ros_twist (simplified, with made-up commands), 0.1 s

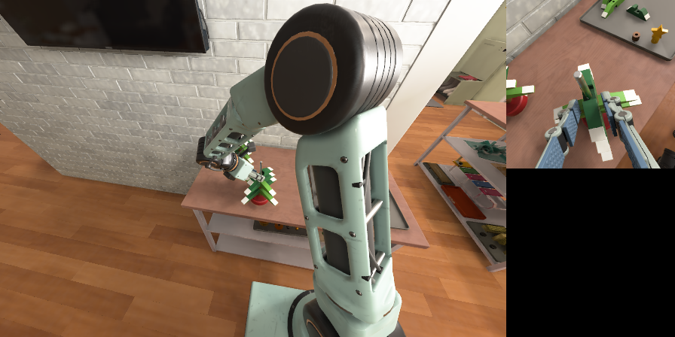R 466 204 179, 49 -40 -78, -63 -78 0, 37. Base. Camera 0 147 687, 70 11 -71, 15 -99 0

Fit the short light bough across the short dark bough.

twist: {linear: {x: 0.000, y: 0.000, z: 0.000}, angular: {x: 0.00, y: 0.00, z: 0.00}}
gripper: {position: 0.042}
cmd_vel: {linear: {x: 0.000, y: 0.000}, angular: {z: 0.00}}
